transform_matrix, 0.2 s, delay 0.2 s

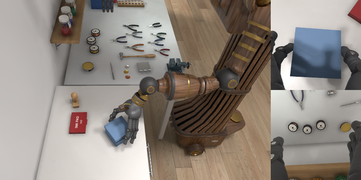R 700 -236 1114, 0 0 -100, 0 100 0, 126, tips 0 -75 145, 23 74 147, 0 74 147, -23 74 147. L 649 486 922, 52 36 -78, 54 -84 -3, 88, tips 0 57 145, 23 -78 145, 0 -49 147, -23 -78 145. Camera 669 1009 1782, -9 -65 -75, -100 7 7
right matrix: -1.000 0.001 -0.001 0.700 0.001 1.000 0.000 -0.236 0.001 0.000 -1.000 1.114; gripper: 0.126; thumb: 0.000 -0.075 0.145; index: 0.023 0.074 0.147; middle: 0.000 0.074 0.147; ring: -0.023 0.074 0.147
left matrix: 0.662 0.544 0.516 0.649 0.406 -0.839 0.363 0.486 0.630 -0.031 -0.776 0.922; gripper: 0.088; thumb: 0.000 0.057 0.145; index: 0.023 -0.078 0.145; middle: 0.000 -0.049 0.147; ring: -0.023 -0.078 0.145

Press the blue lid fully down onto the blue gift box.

right matrix: -1.000 0.001 0.000 0.698 0.001 1.000 0.000 -0.238 0.000 0.000 -1.000 1.114
left matrix: 0.661 0.543 0.518 0.649 0.405 -0.839 0.364 0.484 0.632 -0.031 -0.774 0.909; gripper: 0.073; thumb: 0.000 0.047 0.145; middle: 0.000 -0.034 0.146; ring: -0.023 -0.077 0.145
